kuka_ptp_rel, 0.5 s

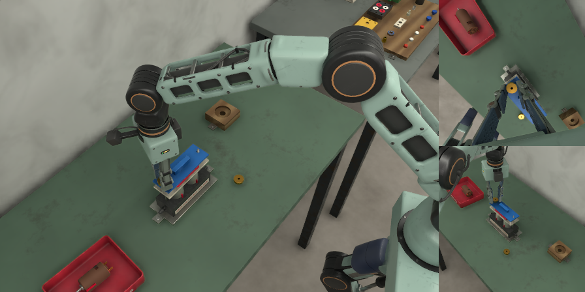R joints 6 42 15 73 -11 67 -36, 626 35 1006, 0 0 -100, 72 -69 0, 25. Torso joints 374. Base. Camera 333 531 1841, 19 -59 -79, -95 -31 1

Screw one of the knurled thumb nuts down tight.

PTP_REL {A1 -8.21, A2 -0.43, A3 -13.84, A4 -0.46, A5 9.99, A6 -0.30, A7 57.82}
GRIP(15.5)
